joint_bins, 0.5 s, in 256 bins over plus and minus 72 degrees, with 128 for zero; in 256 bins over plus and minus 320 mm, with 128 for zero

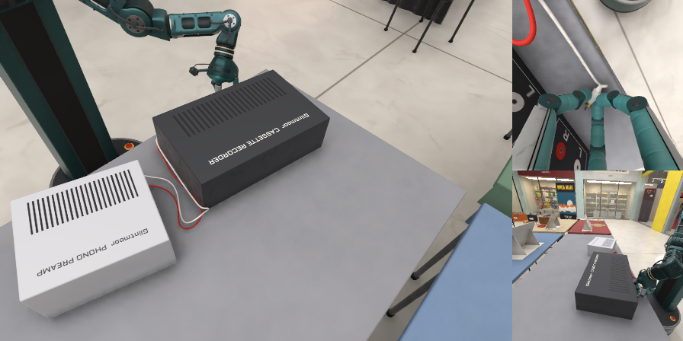R joints -42 44 49 -39 -107 -75, 493 288 818, 0 0 -100, -35 94 0, 4, tips 0 -18 152, 6 3 148, -6 3 148. Torso joints 655. Base. Camera 1076 -381 1563, -33 52 -79, 80 60 6

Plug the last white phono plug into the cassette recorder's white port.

128 128 129 128 128 128 49 128 114 137 145 138 141 111 138 141 128 128 128 128
